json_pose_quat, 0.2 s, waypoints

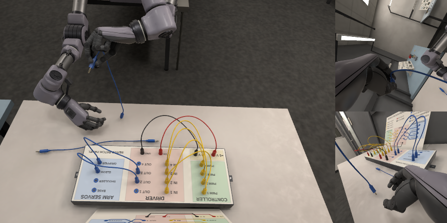R 674 -81 55, -38 64 -67, 89 46 -7, 33, tips 15 23 125, 23 70 125, 5 72 125, -13 71 122, -34 74 110. L 714 -25 389, 52 -52 -68, 15 84 -53, 5, tips 15 -37 124, 21 -57 125, 5 -56 125, -12 -43 55, -28 -40 51. Base. Camera 1241 177 839, -61 2 -79, -1 100 4
{"right": {"position": [0.674, -0.081, 0.055], "rotation": [0.362, -0.487, -0.773, -0.184], "gripper": 0.033, "thumb": [0.015, 0.023, 0.125], "index": [0.023, 0.070, 0.125], "middle": [0.005, 0.072, 0.125], "ring": [-0.013, 0.071, 0.122], "little": [-0.034, 0.074, 0.110]}, "left": {"position": [0.714, -0.025, 0.389], "rotation": [0.282, -0.006, 0.916, -0.286], "gripper": 0.005, "thumb": [0.015, -0.037, 0.124], "index": [0.021, -0.057, 0.125], "middle": [0.005, -0.056, 0.125], "ring": [-0.012, -0.043, 0.055], "little": [-0.028, -0.040, 0.051]}, "base": [0.000, 0.000, 0.000]}

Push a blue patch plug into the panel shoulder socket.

{"right": {"position": [0.675, -0.083, 0.051], "rotation": [0.307, -0.461, -0.817, -0.161], "gripper": 0.027, "thumb": [0.015, 0.024, 0.125], "index": [0.023, 0.069, 0.125], "middle": [0.005, 0.070, 0.125], "ring": [-0.013, 0.070, 0.122], "little": [-0.033, 0.072, 0.109]}, "left": {"gripper": 0.000, "thumb": [0.019, -0.060, 0.114], "index": [0.020, -0.042, 0.119], "middle": [0.005, -0.044, 0.119], "ring": [-0.012, -0.042, 0.056], "little": [-0.028, -0.040, 0.050]}}
